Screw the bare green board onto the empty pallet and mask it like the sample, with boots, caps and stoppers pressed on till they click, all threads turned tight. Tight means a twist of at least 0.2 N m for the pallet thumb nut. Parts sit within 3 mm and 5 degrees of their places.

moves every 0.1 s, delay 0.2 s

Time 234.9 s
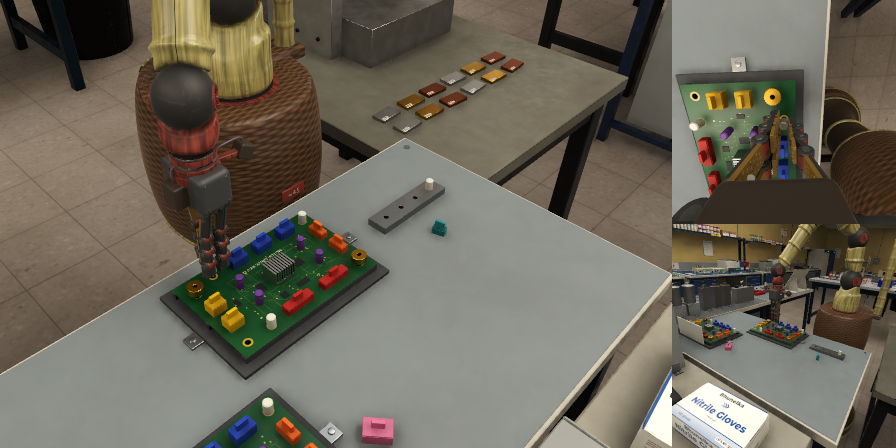C541 R451670424500600500429500570011e449519490

R500503501
R500504502
R500504501
R500506501
R500508501
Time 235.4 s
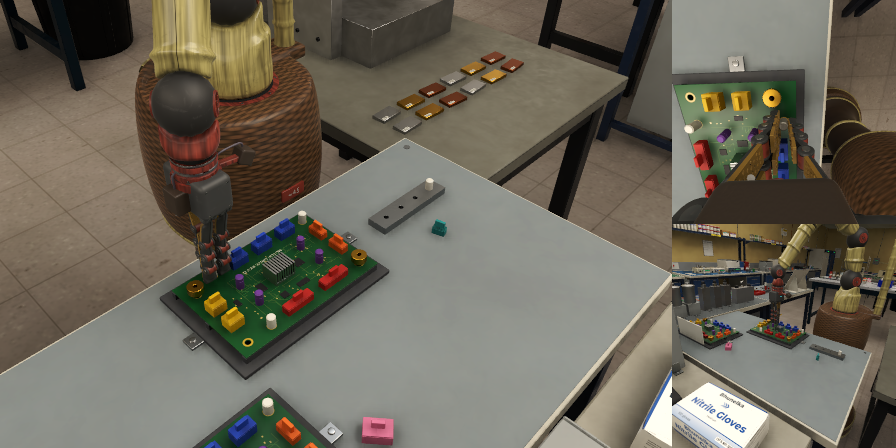C541 R451672424500600500429500570011e449520489

R500510502
R500511501
R500511501
hold
hold
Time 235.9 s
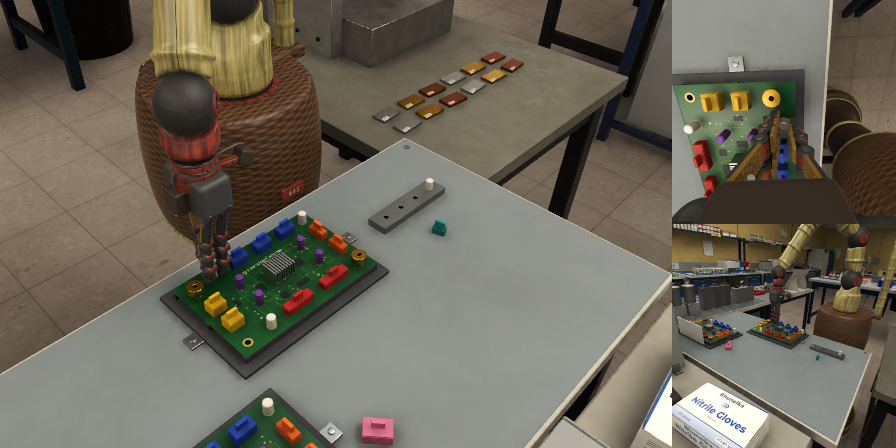C541 R451672424500600499429500570011e449521488

R500505501
R500500501500500500510
R500499501
hold
hold
hold
